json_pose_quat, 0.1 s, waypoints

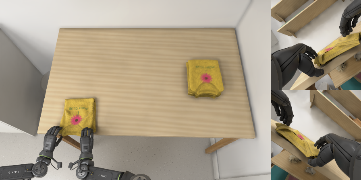R 526 -44 821, 70 15 -70, 71 3 71, 45, tips 12 11 104, 17 68 105, 3 68 105, -10 69 102, -23 70 92. L 525 91 823, 70 -15 -70, -71 3 -71, 45, tips 13 -11 104, 18 -68 105, 3 -68 105, -11 -68 102, -23 -71 92. Base. Camera 292 -361 1952, 40 6 -91, 6 -100 -4
{"right": {"position": [0.526, -0.044, 0.821], "rotation": [0.225, 0.623, 0.681, 0.314], "gripper": 0.045, "thumb": [0.012, 0.011, 0.104], "index": [0.017, 0.068, 0.105], "middle": [0.003, 0.068, 0.105], "ring": [-0.010, 0.069, 0.102], "little": [-0.023, 0.070, 0.092]}, "left": {"position": [0.525, 0.091, 0.823], "rotation": [0.224, -0.622, 0.681, -0.315], "gripper": 0.045, "thumb": [0.013, -0.011, 0.104], "index": [0.018, -0.068, 0.105], "middle": [0.003, -0.068, 0.105], "ring": [-0.011, -0.068, 0.102], "little": [-0.023, -0.071, 0.092]}, "base": [0.000, 0.000, 0.000]}

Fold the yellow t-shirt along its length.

{"right": {"position": [0.530, -0.045, 0.819], "rotation": [0.225, 0.623, 0.680, 0.314], "gripper": 0.043, "thumb": [0.012, 0.013, 0.104], "index": [0.017, 0.066, 0.105], "middle": [0.003, 0.066, 0.105], "ring": [-0.010, 0.066, 0.102], "little": [-0.023, 0.068, 0.092]}, "left": {"position": [0.527, 0.090, 0.823], "gripper": 0.042, "thumb": [0.013, -0.014, 0.104], "index": [0.018, -0.066, 0.105], "middle": [0.003, -0.066, 0.105], "ring": [-0.011, -0.066, 0.102], "little": [-0.023, -0.069, 0.092]}}
